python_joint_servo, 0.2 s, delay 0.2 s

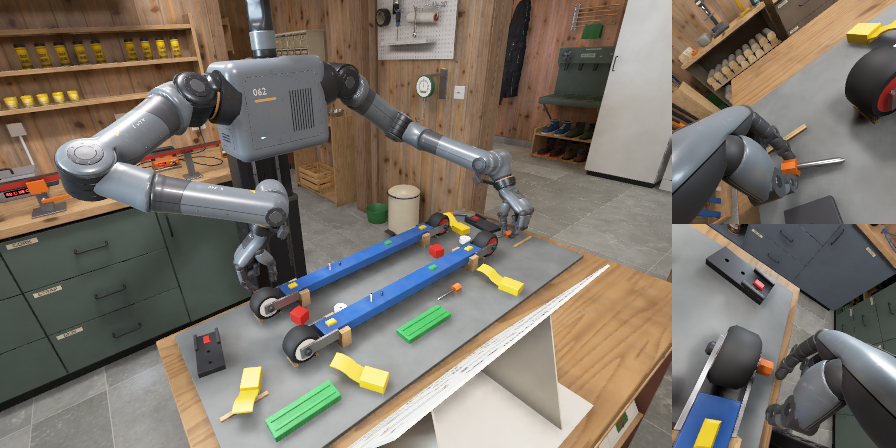R joints 40 69 -74 125 -119 94 -4, 283 -206 60, 1 26 -97, -32 -91 -25, 18, tips 17 22 124, 26 70 125, 6 44 75, -13 40 66. L joints -3 54 -5 86 61 -46 -4, 514 510 27, -3 -9 -100, -100 2 3, 4, tips 16 -31 123, 25 -59 125, 6 -44 72, -13 -40 64. Torso joints 792. Base. Camera 1001 -462 576, -74 50 -45, 59 81 -6
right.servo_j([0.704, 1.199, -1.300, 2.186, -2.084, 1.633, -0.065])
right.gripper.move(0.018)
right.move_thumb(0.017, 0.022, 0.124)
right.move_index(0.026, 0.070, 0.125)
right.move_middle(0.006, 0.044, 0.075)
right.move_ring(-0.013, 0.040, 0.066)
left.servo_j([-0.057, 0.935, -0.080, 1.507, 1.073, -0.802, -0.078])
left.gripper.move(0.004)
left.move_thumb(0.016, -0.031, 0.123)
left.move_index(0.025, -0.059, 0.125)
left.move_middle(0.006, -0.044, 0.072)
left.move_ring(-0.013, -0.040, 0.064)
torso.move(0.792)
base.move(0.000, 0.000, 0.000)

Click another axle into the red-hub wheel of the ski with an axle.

right.move_thumb(0.016, 0.022, 0.124)
right.move_index(0.025, 0.070, 0.125)
left.servo_j([-0.104, 0.995, -0.013, 1.626, 1.078, -0.872, 0.003])
left.gripper.move(0.000)
left.move_thumb(0.019, -0.047, 0.118)
left.move_index(0.024, -0.043, 0.118)
left.move_middle(0.006, -0.044, 0.068)
left.move_ring(-0.013, -0.040, 0.061)
